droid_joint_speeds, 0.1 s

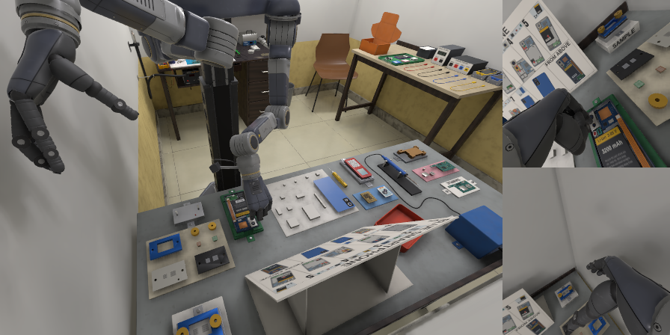R joints -20 102 63 78 -66 -90 13, 614 -332 471, 38 43 -82, 58 -80 -15, 96, tips 15 -12 123, 21 106 124, 4 106 125, -13 107 122, -28 104 102. L joints -25 31 -21 70 -16 -72 47, 532 -63 41, 1 0 -100, -100 -1 -1, 0, tips 21 -44 80, 18 -48 125, 6 -44 74, -10 -40 66, -23 -39 60. Torso joints 632. Base. Camera 933 -218 654, -69 25 -68, 34 94 1

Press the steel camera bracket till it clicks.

[0.00, 0.00, 0.00, -0.01, 0.00, 0.00, 0.00, 0.00, 0.000, 0.000, 0.000, 0.000, 0.000, 0.000, 0.000, 0.000, 0.000, 0.000, 0.000, 0.000, 0.000, 0.000, 0.000, 0.01, -0.02, 0.02, -0.07, 0.05, 0.08, -0.01, 1.00, 0.000, 0.000, 0.000, 0.000, 0.000, 0.000, 0.000, 0.000, 0.000, 0.000, 0.000, 0.000, 0.000, 0.000, 0.000, 0.000, 0.000, 0.000, 0.00]
